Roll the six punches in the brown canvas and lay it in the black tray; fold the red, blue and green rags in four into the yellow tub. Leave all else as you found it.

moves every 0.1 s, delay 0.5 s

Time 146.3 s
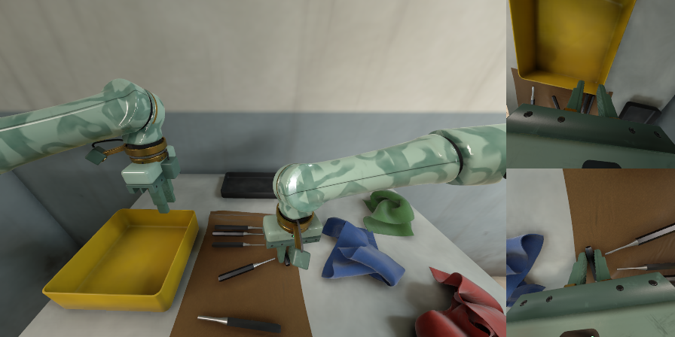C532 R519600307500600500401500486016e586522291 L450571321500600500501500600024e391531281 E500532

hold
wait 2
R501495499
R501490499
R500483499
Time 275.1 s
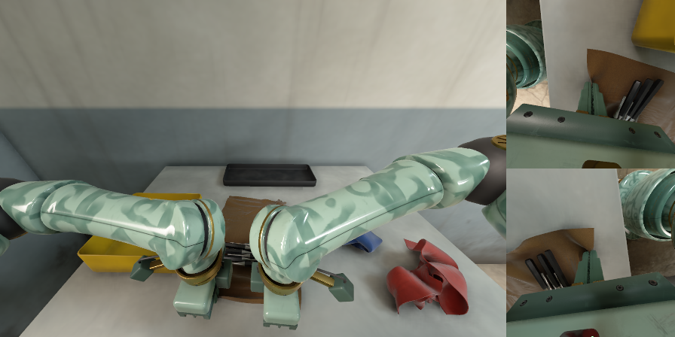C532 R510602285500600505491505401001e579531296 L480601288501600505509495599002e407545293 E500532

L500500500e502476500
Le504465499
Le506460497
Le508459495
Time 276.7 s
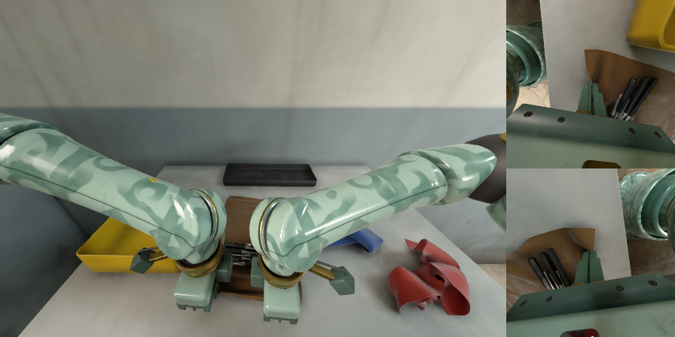C532 R510599285500600503491503400001e580529295 L480598288501600502509498600002e413514288 E500532

R501492511493500500500 L501492511493500501500
R501493512493500500500 L501493512493500501500
R501494513493500500500 L501494512493500500500
R502495513493500500500 L501496513493500500500
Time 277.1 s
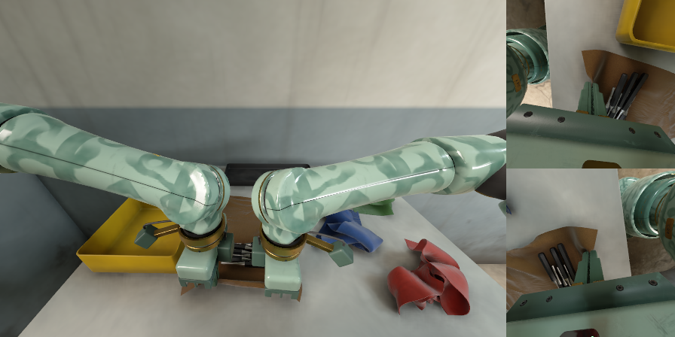C532 R510593289500600494491494401001e582527294 L480592291499600494509506599002e413513288 E500532

R502497513493501501500 L501498513493499501500
R501499513493501501500 L501499514493499501500
R501501513493500500500 L501500514493500501500
R501503513493500500500 L501503513493500501500
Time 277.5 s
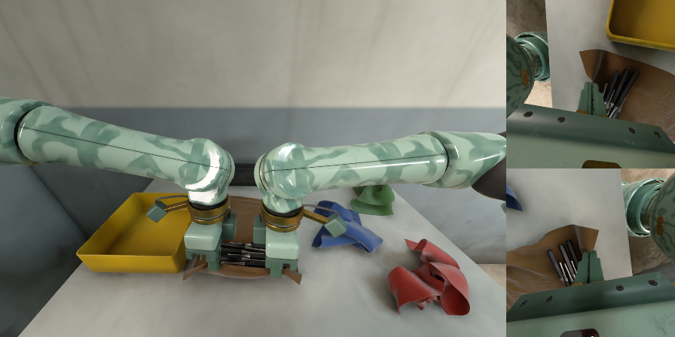C532 R511589294499599483492483402001e583528294 L480588296498599483509517598002e414514289 E500532

R502505513493500500500 L501505513493500501500
R502506513493500501500 L501506513493500501500
R501507512493500501500 L501507511493500501500e508521508
R501509511493500500500 L501508510493500501500e504536510
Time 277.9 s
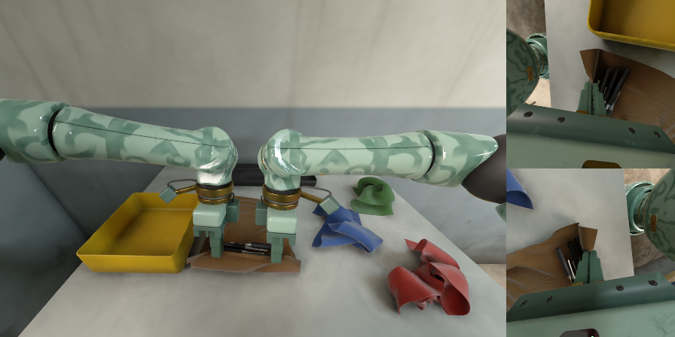C532 R511588300497596472491472404001e582530295 L481587302497596472508528596002e417516291 E500532

R501510510494500500500 L501510510494500500500e502547510
R501510508495500501500 L500511509495500500500e503549508
R501508506495500500500 L499510507496500501500e504538504
R501505504497500500500 L500508504497500501500e505521501
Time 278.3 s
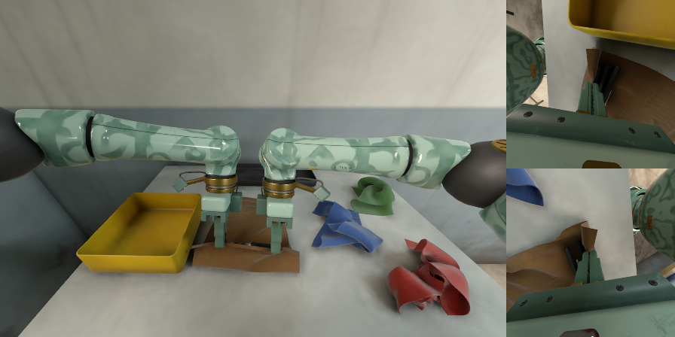C532 R512590305497592462492462408001e580533296 L482589308496592462508538592002e423521294 E500532

R500502502499500500500 L500505501
hold
hold
R500500499500500500500
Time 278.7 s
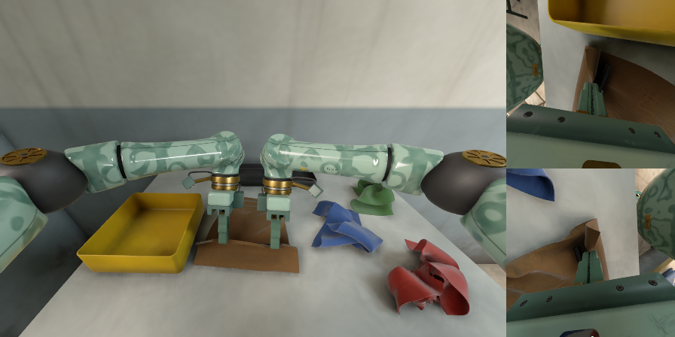C532 R512594310496588453492453412001e576538298 L482593313496588453508547588002e424539298 E500532

hold
hold
R501499500500500500513 L500499499500500500512
hold
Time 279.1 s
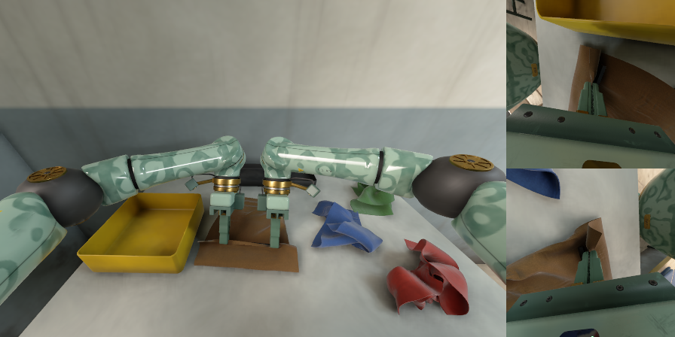C532 R512596312496587450492450414001e574539298 L482596315496587451507549587002e426545299 E500532

R500499499
hold
hold
hold
hold
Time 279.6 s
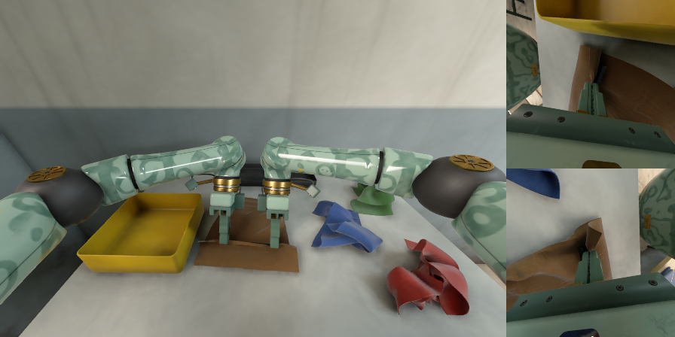C532 R512596312496587450493450414001e574539298 L482596314496587451507549587010e426545299 E500532

R500499502501500500500 L500498502501500500500
R501498506503500499503 L500496506502500500503e502501501
R501496511506500499500 L501494511505500500500e503501501
R501495515508500500500 L502494515507500499503
R501493519510500500500 L502493518510500499500
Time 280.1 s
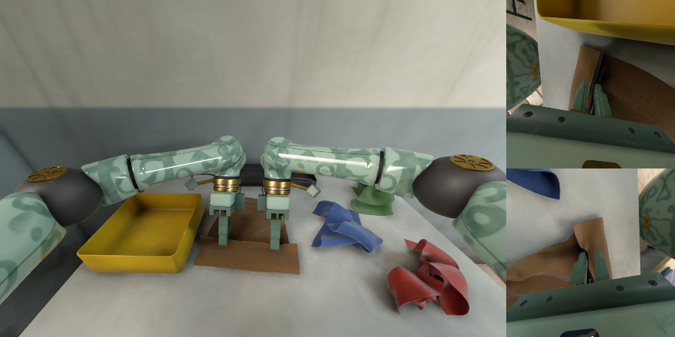C532 R512596312496587450492450414014e574539298 L482596314496587451507549587014e426544299 E500532

R502493521511500499505 L502494520511500499500
R502492523512500499500 L502493523511500499500
R502493523511500499500 L502493523511500499505
R502493523512500499500 L502492523512501499500
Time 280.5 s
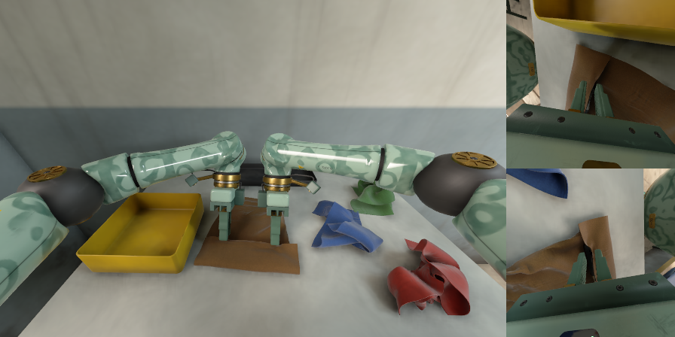C532 R513594315497590456492456411017e574538298 L482594318496589455507545589020e427544298 E500532

R502492523512500499505 L502492523512500499503
R502492522512500499500 L502492522512500499500
R501492522512500499500 L502492522512500499500
R501492520510500499500 L502493520511500499500
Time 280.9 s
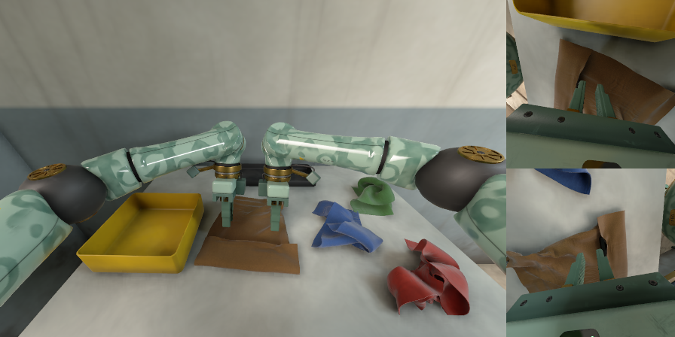C532 R514592325497595470492470405022e574536298 L483591327497595469508531595025e428543299 E500532

R502493518509500499503 L501494517509500500500
R501495513507500499500 L501495512507500500500
R501497507505500500500 L501496508505500499503
R500498503
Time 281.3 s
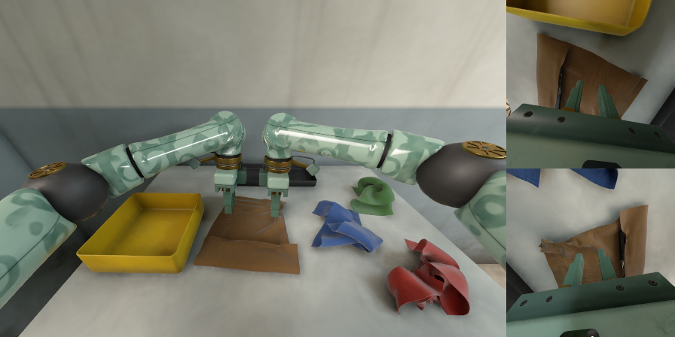C532 R514589335499599487491487401027e573534298 L484588337499599486509514599028e429543299 E500532

L500499501
hold
hold
hold
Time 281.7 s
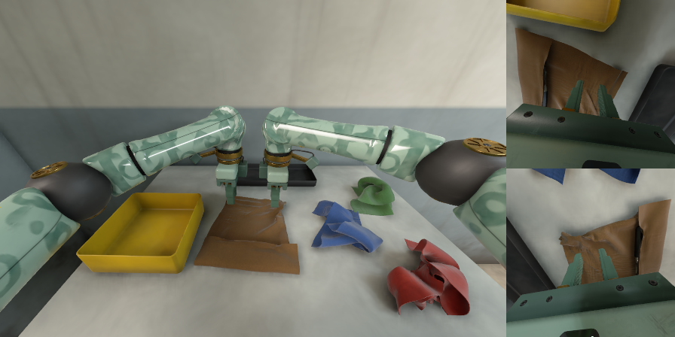C532 R515586342500600498491498400030e572533298 L485586344499600498509502600028e430542299 E500532

hold
R500501502 L500501503500501501500
R500503507499501500500 L499503507
R499506512499502500500 L500506514499502500500
R498508517499502500500 L500509520499502500500
R498510522498503500500 L500511525499503500500
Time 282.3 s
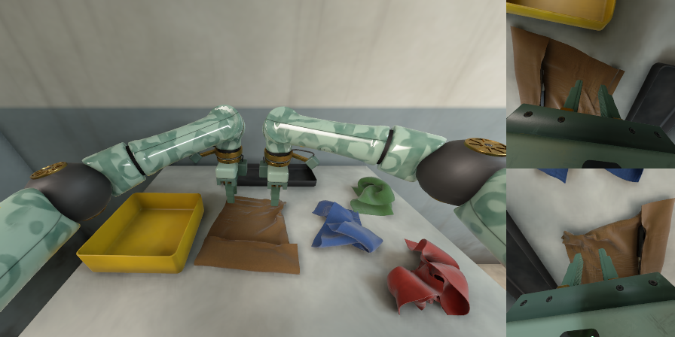C532 R515586342500600500491500400030e572533298 L485585345500600499509501600031e430543299 E500532

R498511524498503500500 L499512528499503500500
R498511521499503500500 L499512524499503501500
R499512515499502500500 L500512518499502501500
R500510508 L500510510
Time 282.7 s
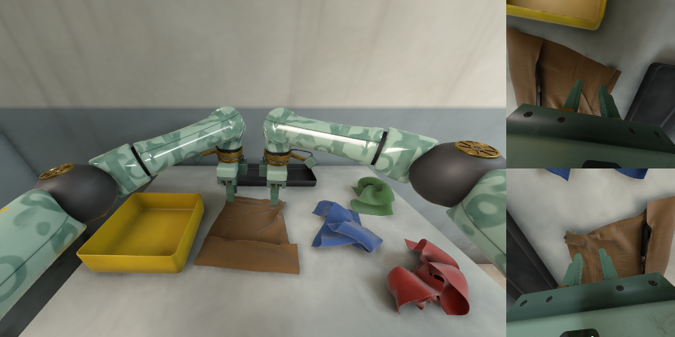C532 R515588345500600499490499401030e570534298 L485587348500600498510502599031e434544299 E500532

R500508503 L500508503
R500505501 L499505501
L500502501
hold
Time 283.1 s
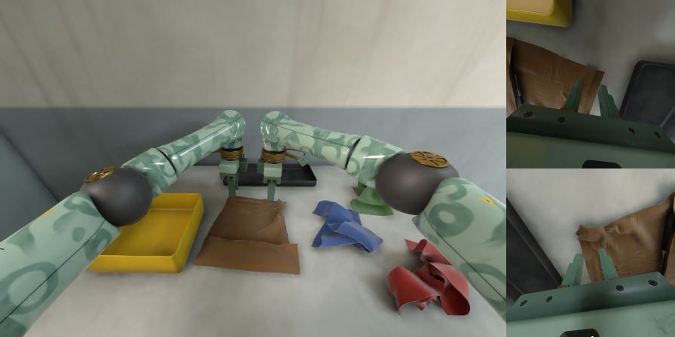C532 R514593354500600495486495401030e558539299 L484592359499600495514505599031e450545299 E500532

hold
R499502499 L499502499
R499506499 L499506499
R500509499 L500508499500501499500
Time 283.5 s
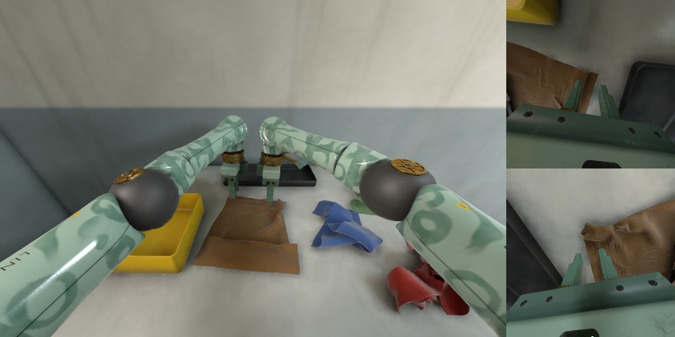C532 R514597357499600494485494401030e554542299 L484596362499600494515506599031e459544297 E500532

R501508499501501501500 L501506499
R500504499 L500503499
R499500499500500500500 L500501499
hold
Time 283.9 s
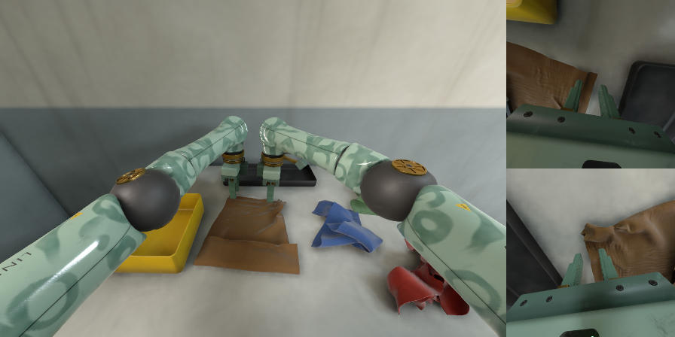C532 R514597357499600495485495401030e554542299 L484597362499600495515505599031e459545297 E500532

R500499499
hold
hold
R500500499 L500500499
